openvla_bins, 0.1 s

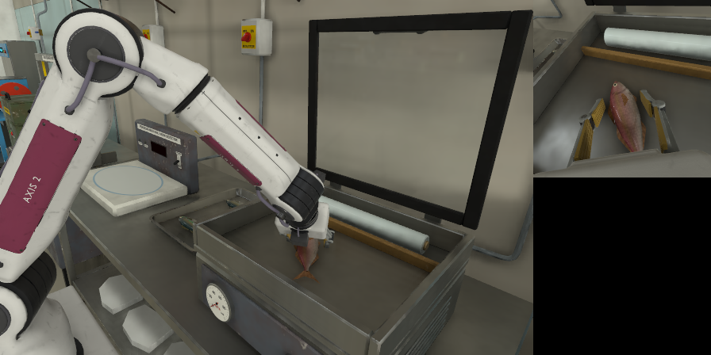R 98 145 807, 18 43 89, 96 11 -25, 76. Camera 613, 2 -93 -36

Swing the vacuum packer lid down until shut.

128 115 123 125 127 120 135
